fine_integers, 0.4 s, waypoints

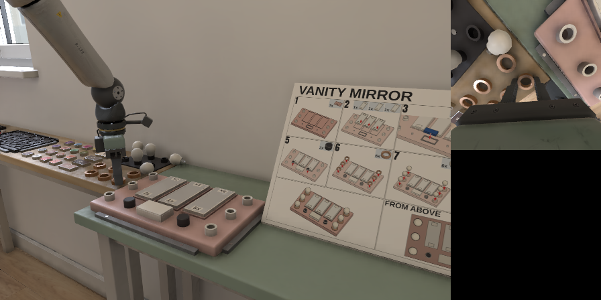R 313 448 736, 0 0 -100, 23 -97 0, 35. Base. Camera 489 -390 1061, 12 95 -30, 99 -13 -1
31323,44831,73588,-31158,-3691,9,3456,0,0,0

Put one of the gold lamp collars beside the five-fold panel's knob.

31573,44533,75496,-31158,-3694,6,0,-8,1,-1
